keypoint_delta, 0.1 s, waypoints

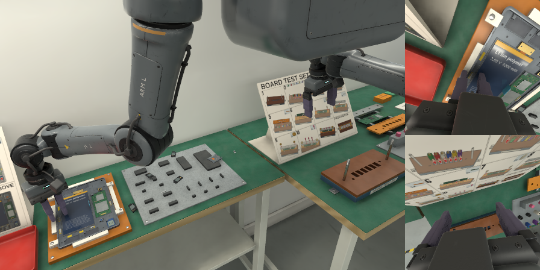R 393 413 881, 18 98 10, 89 -20 42, 94. L -450 557 567, 5 100 -4, 73 0 69, 23. Base. Camera 587, -3 49 87, 100 6 0

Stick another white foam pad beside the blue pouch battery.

R500499500500501500500501499 L488500499514497509551497486 B501500500
